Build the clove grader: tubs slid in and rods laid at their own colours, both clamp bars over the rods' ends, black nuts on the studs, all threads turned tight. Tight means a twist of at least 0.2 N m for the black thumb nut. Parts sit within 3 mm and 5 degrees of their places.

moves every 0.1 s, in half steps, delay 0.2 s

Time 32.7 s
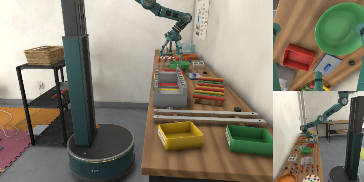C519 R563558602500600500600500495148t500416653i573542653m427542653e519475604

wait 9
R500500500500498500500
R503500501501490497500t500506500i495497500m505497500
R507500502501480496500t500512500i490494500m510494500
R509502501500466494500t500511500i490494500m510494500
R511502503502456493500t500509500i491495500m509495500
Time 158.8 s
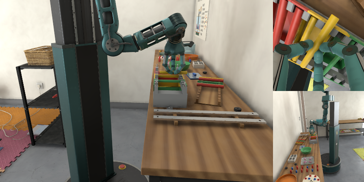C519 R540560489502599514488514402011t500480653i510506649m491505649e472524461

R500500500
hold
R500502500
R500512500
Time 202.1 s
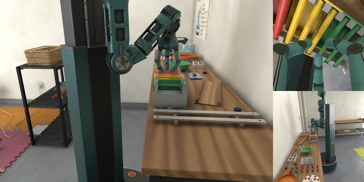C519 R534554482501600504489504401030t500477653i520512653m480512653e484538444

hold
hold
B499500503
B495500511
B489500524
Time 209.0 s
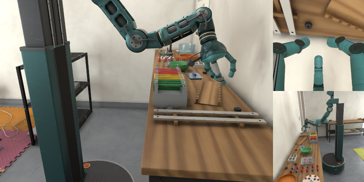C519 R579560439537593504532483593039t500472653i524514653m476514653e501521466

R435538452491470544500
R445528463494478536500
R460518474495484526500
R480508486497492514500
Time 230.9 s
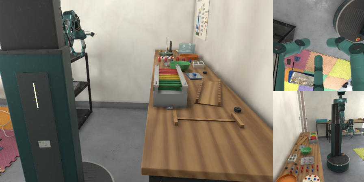C519 R396554597501600500477500403037t500473652i523513652m477513652e397533525

B501499553
R502500500 B501499548
B500499543
B500499536
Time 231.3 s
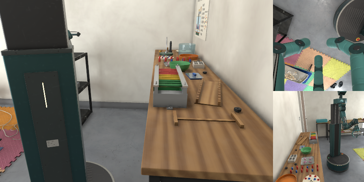C519 R379554595501600500491500400037t500473652i523513652m477513652e389533524

B501499529
B501499523
R502500502 B501499519
B500499513
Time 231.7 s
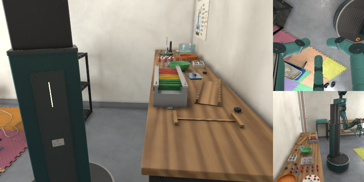C519 R367554592501600501502501400037t500473652i523513652m477513652e385533522

hold
B502499499
B507499492
B513499488
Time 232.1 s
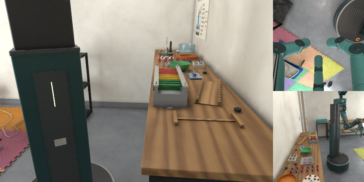C519 R364554591501600501504501400037t500473652i523513652m477513652e384533522

B518499486
B523499484
R500502502 B528499480
B533499476
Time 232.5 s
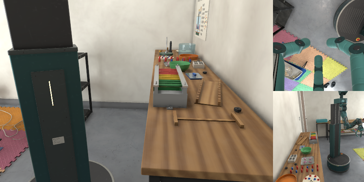C519 R369554600501600500498501400037t500473652i523513652m477513652e385533530

R502500502 B538499472
B543499467
B547499462
B551499456
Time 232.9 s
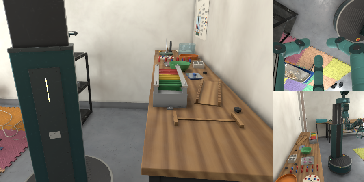C519 R377554616501600501488501401037t500473652i523513652m477513652e386533547

B555499450
B559498445
R502502502 B562498440
R502502502498502500500 B564498437
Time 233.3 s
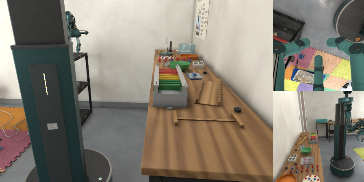C519 R395554643501600500470501404037t500473652i523513652m477513652e391533572

B567497433
R502500499500500500500 B569497429
B571496427
B572496424
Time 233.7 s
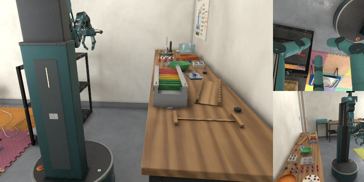C519 R417554666501600499453500412037t500473652i523513652m477513652e402533600

B573495423
B574495422
B575495423
B574495424
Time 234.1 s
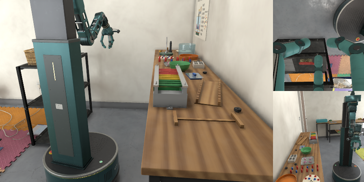C519 R456554690501600499433500426037t500473652i523513652m477513652e422533627

B574495423
B572495425
B571495427
B569495429
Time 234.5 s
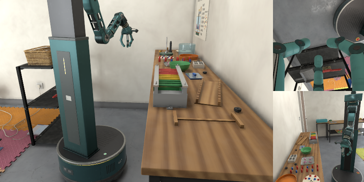C519 R495554703500600499418500443037t500473652i523513652m477513652e447533650

B566495432
B564495435
B561496439
B557496444
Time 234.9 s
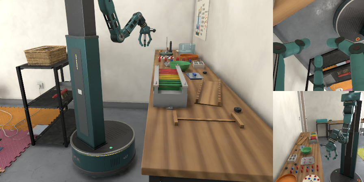C519 R532554707500600499407500462037t500473652i523513652m477513652e474533664

B553497447
B550497451
B545497456
B541498460
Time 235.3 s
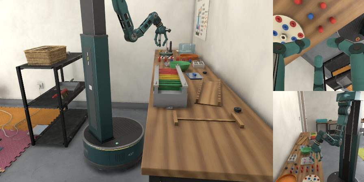C519 R562554704500600499402500479037t500473652i523513652m477513652e498533672

B536498467
R498498500 B531498472
B526499477
B521499484
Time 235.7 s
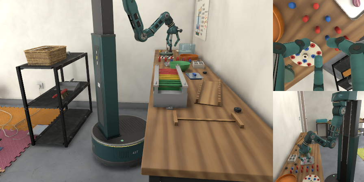C519 R581554699500600499401500489037t500473652i523513652m477513652e515533675

R498498502 B515499488
B510499493
B504499497
hold
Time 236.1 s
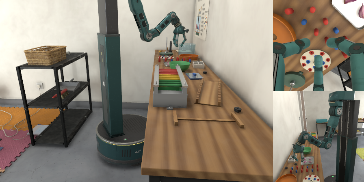C519 R591554697500600499400500495037t500473652i523513652m477513652e522533676

hold
hold
hold
hold
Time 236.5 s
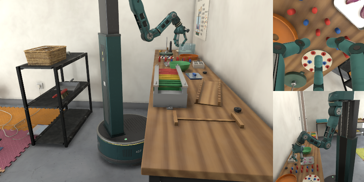C519 R591554697500600499400500495037t500473652i523513652m477513652e523533676

hold
R498500500
hold
hold
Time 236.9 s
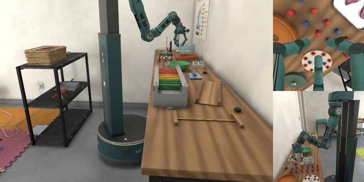C519 R591554696500600499400500495037t500473652i523513652m477513652e523533676

R520504491500510500500t500501500i498499500m501499500 B500500500
R541512482500520500500t500502500i497498499m503498499
R567518469500532500500t500508498i489494496m511494496
R587524458500544500500t500501500i498499499m502499499
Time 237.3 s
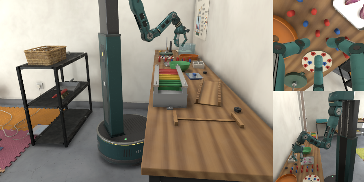C519 R595555694500600499400500502035t500474652i522513652m478513652e525532676

R602528450500552498500t500506498i492495497m508495497
R606534448500554498500t500497501i505503502m495503502
R598546453500548498500
R585556460500542498500
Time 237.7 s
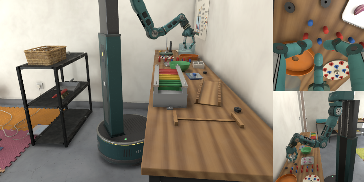C519 R613560686499600500405499533022t500479651i516509650m484509650e539525676

R561552470500530498500
R539538481498520498500
R518520490498510498500
R504506499
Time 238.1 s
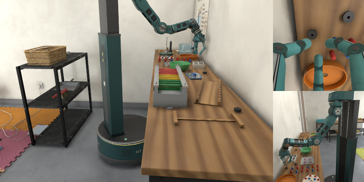C519 R629571679499600500418499557033t500475652i521512652m479512652e551516676

R500500500
hold
hold
hold
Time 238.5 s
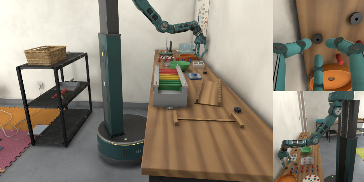C519 R630573678500600500419500559033t500475652i521512652m479512652e552516676

R500516502
R502534502
R502542502
R502540500
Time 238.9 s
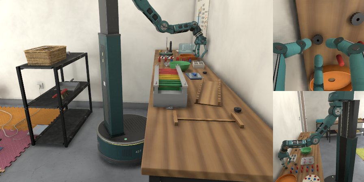C519 R630576678500600500419500559033t500475652i521512652m479512652e552515676

R500536500
R500530500500502498500
R500518500
hold
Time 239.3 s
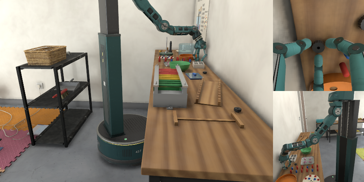C519 R631584678500600500419500559033t500475652i521512652m479512652e553514676

hold
hold
Rt500504500i496498500m503498500
hold
Rt500504500i496498500m504498500
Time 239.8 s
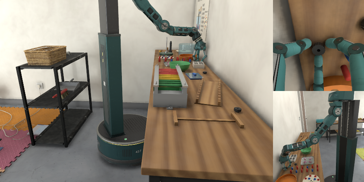C519 R631585678500600500420500559030t500477652i520512652m480512652e553514676

Rt500504500i496498500m504498500
Rt500504500i496498500m504498500
Rt500501499i498499499m502499499
Rt500504497i493496496m507496496
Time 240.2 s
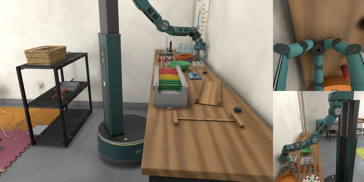C519 R631585678500600500420500559024t500480653i517510653m482510653e553514676

Rt500509495i488493493m512493493
R500490500t500510496i487492493m513492493
R498470500
R486448498
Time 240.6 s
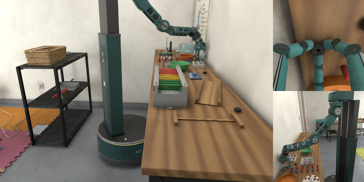C519 R631584678500600500420500559022t500481651i516509652m483510651e553515676

R462430497
R440422495m512493494
R424418495
R418420494
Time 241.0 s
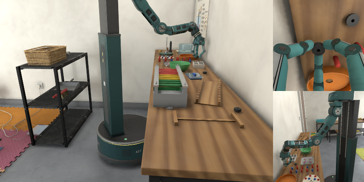C519 R624570677501600500420501560021t500481652i516509652m483510651e545521675

R420424493
R434438495
R452454497
R470472498
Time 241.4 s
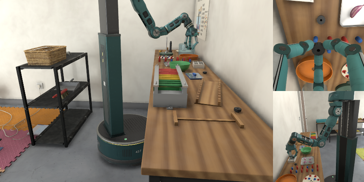C519 R607554676502600500420501560021t500481652i516509652m483510651e535527674

R488488498
hold
hold
R500500500
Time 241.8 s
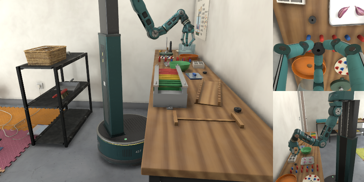C519 R603551675501600500420501560021t500481652i516509652m483510651e534528674

hold
B500500498
B499500493
B499500486
B498500477
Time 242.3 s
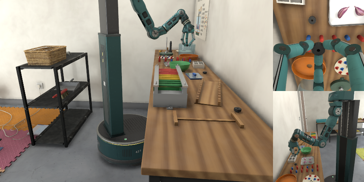C519 R603551675500600500420500560021t500481652i516509652m483510651e534528673

R500500498 B498500469
B497500462
R500500498 B497500456
B496500450
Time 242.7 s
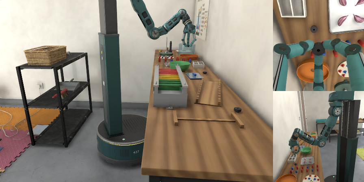C519 R603551661500600500427500568021t500481652i516509652m483510651e535528668

B496500443
B495500437
R500500498 B495500433
B494500428
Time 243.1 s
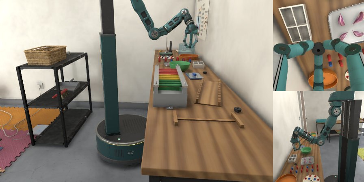C519 R601551638500600500439500580021t500481652i516509652m483510651e534528658

B494500424
B494500420
B494500417
B493500416
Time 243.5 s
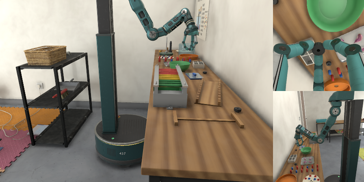C519 R592551613500600500456500590021t500481652i516509652m483510651e531528644

B493500415
R497498499 B493500413
B493500413
B493500414
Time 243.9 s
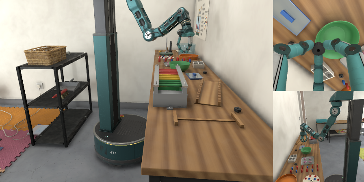C519 R572551582500600500483500599021t500481652i516509652m483510651e523528630

B493500416
R501500502 B493500419
B494500422
B494500426
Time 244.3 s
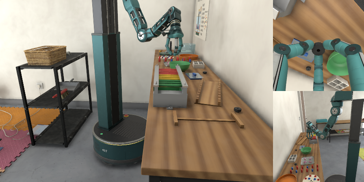C519 R552551562500600500505500600021t500481652i516509652m483510651e512528619

B494500430
B495500435
B495500440
B496500447
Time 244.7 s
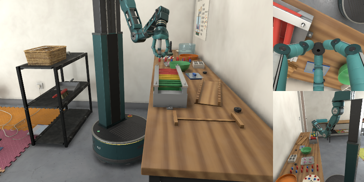C519 R528551548500600500525500597021t500481652i516509652m483510651e501528612

R502500501 B496500454
B497500461
B497500469
R502500501 B498500476
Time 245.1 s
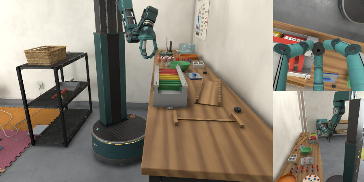C519 R511551541500600500539500592021t500481652i516509652m483510651e493528608

B498500483
R502500501 B499500490
hold
hold
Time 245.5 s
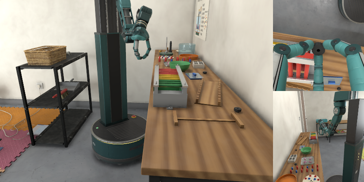C519 R504551539500600500544500590021t500481652i516509652m483510651e490528607

hold
R519500500500490500500 B500500500
R540498499500480500500
R567498495500468500500
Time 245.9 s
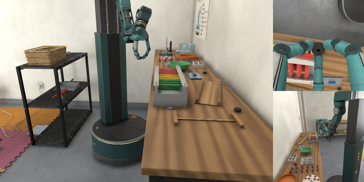C519 R507551539500600500540500592021t500481652i516509652m483510651e490528607

R589498494500458500500
R606498493500448500500
R612496493501444498500
R616498492501442498500
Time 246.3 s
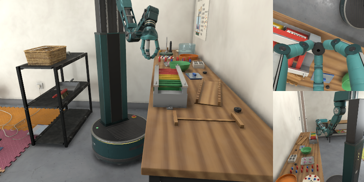C519 R523550538499600500513500599021t500481652i516509652m483510651e497525605

R616498492499442497500
R609496494499446497500
R597498494501452498500
R567510495500466500500
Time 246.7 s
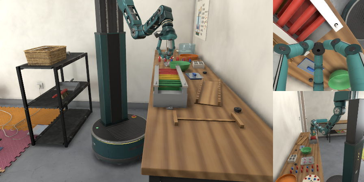C519 R548550537500600500471500596021t500481652i516509652m483510651e506519602

R537520497498482499500
R513516498499492497500i488492494m511493495
hold
hold
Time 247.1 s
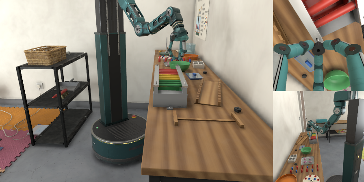C519 R558553537499600500455500589021t500481652i516509652m483510651e510516600

hold
R500500500
hold
R500502500
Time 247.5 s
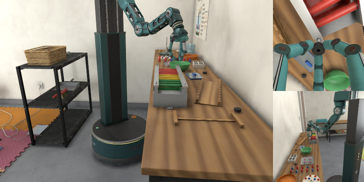C519 R558553537500600500455500589021t500481652i516509652m483510652e510517600

R500506500
R498510499
R498512499
R500512500
R500512500
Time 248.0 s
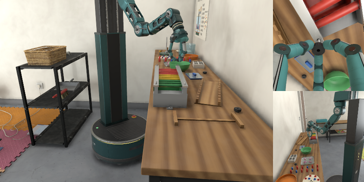C519 R558554536500600500455500589021t500481652i516509652m483510652e510517601

R500512500
R500512500i489492494m511492494
R500512500
R500512500
